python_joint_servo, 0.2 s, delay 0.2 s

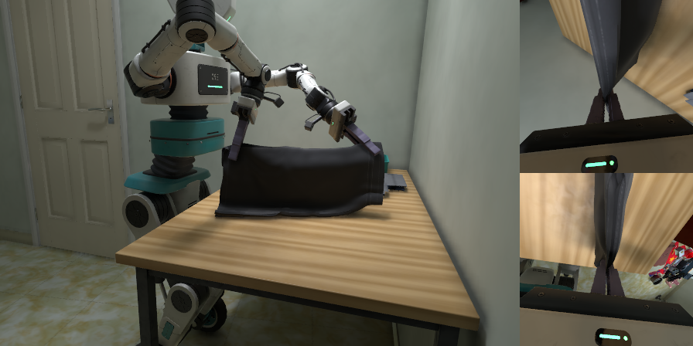R joints 117 27 -114 121 -67 90 69, 305 -171 943, -15 -34 -93, 30 -91 29, 4. L joints 98 14 -111 81 44 -40 -48, 690 -36 964, 75 -33 -57, -23 68 -69, 9. Torso joints 339. Base. Camera 758 -1074 1120, -37 90 -22, 92 38 2
right.servo_j([2.037, 0.465, -1.982, 2.116, -1.164, 1.567, 1.210])
right.gripper.move(0.004)
left.servo_j([1.704, 0.248, -1.931, 1.422, 0.775, -0.703, -0.831])
left.gripper.move(0.009)
torso.move(0.339)
base.move(0.000, 0.000, 0.000)

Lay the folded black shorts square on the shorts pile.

right.servo_j([1.953, 0.262, -2.003, 2.026, -1.193, 1.522, 1.357])
right.gripper.move(0.003)
left.servo_j([1.630, 0.346, -1.946, 1.458, 0.657, -0.612, -0.817])
left.gripper.move(0.006)
